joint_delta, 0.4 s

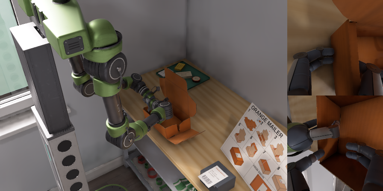R joints -21 -1 83 75 -65 74, 445 91 60, 18 54 -82, 15 -84 -52, 48, tips 0 -33 130, 12 32 131, -12 32 130. L joints 9 1 73 70 -82 48, 517 119 15, 40 -43 -81, -17 -90 39, 8, tips 0 15 128, 12 -10 129, -12 -10 129. Torso joints 731. Base. Camera -287 -1188 1296, 37 70 -60, 86 -51 -6

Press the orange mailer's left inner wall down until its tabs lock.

R489482590407495611520t500488516i500510516m500510516 L501503490501499492492t500493496i500505498m500504499 B500500500
